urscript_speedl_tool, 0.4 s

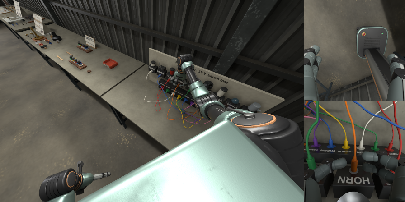R 210 593 598, 2 100 5, -86 -1 51, 26, tips 0 -22 129, 12 21 130, -12 21 130. L -301 667 -21, 1 100 0, 93 -1 36, 126, tips 0 75 145, 12 -74 147, -12 -74 147. Base. Head -26 53. Camera 798, 0 80 59, 100 0 0

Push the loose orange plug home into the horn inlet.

speedl(in_tool([0.221, -0.088, -0.035, -0.08, -0.02, 0.00]), a=5) # right
rq_move(202) # right
set_thumb([0.000, 0.000, 0.000]) # right
set_index([0.000, 0.000, 0.000]) # right
set_middle([0.000, 0.000, 0.000]) # right
speedl(in_tool([-0.001, 0.000, 0.000, 0.00, 0.00, 0.00]), a=5) # left
rq_move(0) # left
set_thumb([0.000, 0.000, 0.000]) # left
set_index([0.000, 0.000, 0.000]) # left
set_middle([0.000, 0.000, 0.000]) # left
set_base([0.000, 0.000, 0.000])
set_head([0.00, 0.00])
